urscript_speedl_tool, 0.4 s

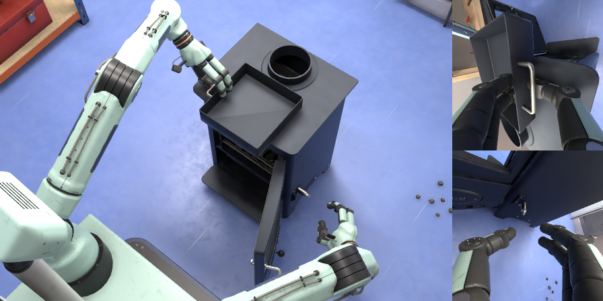R 246 1751 734, -19 56 81, 56 -62 56, 45, tips 0 -34 177, 15 33 178, -15 33 178. L -91 1436 1035, 54 72 -44, -56 69 45, 5, tips 0 11 175, 15 -17 179, -15 -17 179. Camera 2017, -4 87 49, 100 5 0

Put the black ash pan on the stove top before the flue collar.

speedl(in_tool([0.000, 0.000, -0.001, 0.00, 0.00, 0.00]), a=5) # right
rq_move(180) # right
set_thumb([0.000, 0.000, 0.000]) # right
set_index([0.000, 0.000, 0.000]) # right
set_middle([0.000, 0.000, 0.000]) # right
speedl(in_tool([-0.002, -0.010, -0.014, 0.14, 0.01, 0.03]), a=5) # left
rq_move(197) # left
set_thumb([0.000, 0.055, 0.003]) # left
set_index([0.000, -0.034, -0.002]) # left
set_middle([0.000, -0.034, -0.002]) # left
